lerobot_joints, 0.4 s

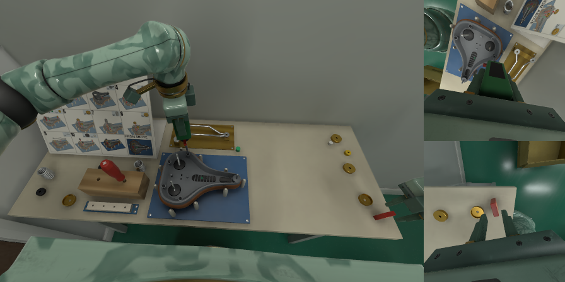R joints 85 93 -120 106 -118 61 -103, 281 -516 67, 0 0 -100, -97 -23 -1, 32. L joints 77 30 -75 108 120 -124 42, 430 107 230, 0 0 -100, 97 24 0, 42. Torso joints 380. Base. Camera 121 4 616, 56 4 -83, 6 -100 0
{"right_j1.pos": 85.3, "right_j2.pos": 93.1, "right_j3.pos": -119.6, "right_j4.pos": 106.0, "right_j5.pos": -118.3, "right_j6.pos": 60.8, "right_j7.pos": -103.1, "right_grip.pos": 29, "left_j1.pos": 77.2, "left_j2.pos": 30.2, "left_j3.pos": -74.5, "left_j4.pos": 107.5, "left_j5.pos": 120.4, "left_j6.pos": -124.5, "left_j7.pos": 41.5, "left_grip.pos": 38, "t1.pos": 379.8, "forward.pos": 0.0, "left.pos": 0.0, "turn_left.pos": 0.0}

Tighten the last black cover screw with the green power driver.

{"right_j1.pos": 85.3, "right_j2.pos": 93.0, "right_j3.pos": -119.5, "right_j4.pos": 105.9, "right_j5.pos": -118.3, "right_j6.pos": 61.0, "right_j7.pos": -103.2, "right_grip.pos": 29, "left_j1.pos": 76.1, "left_j2.pos": 30.3, "left_j3.pos": -74.5, "left_j4.pos": 107.6, "left_j5.pos": 119.1, "left_j6.pos": -124.1, "left_j7.pos": 41.0, "left_grip.pos": 28, "t1.pos": 379.4, "forward.pos": 0.0, "left.pos": 0.0, "turn_left.pos": 0.0}
